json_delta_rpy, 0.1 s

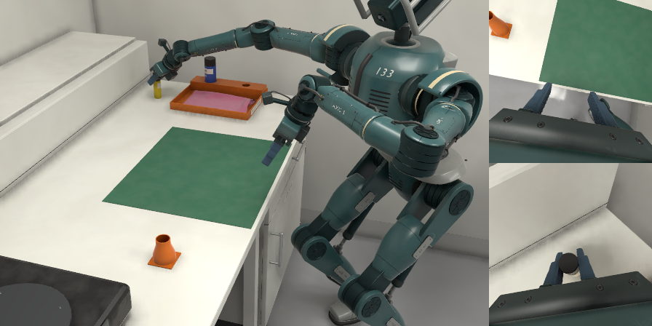R 474 -813 66, 34 -63 -70, -88 -47 0, 25. L 431 40 167, 34 -32 -88, -69 -73 0, 70. Base. Camera 1016 1086 824, -38 -78 -50, -90 44 1

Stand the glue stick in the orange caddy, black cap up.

{"right": {"position": {"x": -1.7, "y": 0.9, "z": 8.0}, "rotation": {"roll": 0.0, "pitch": 0.0, "yaw": -0.5}, "grip": 0.00}}
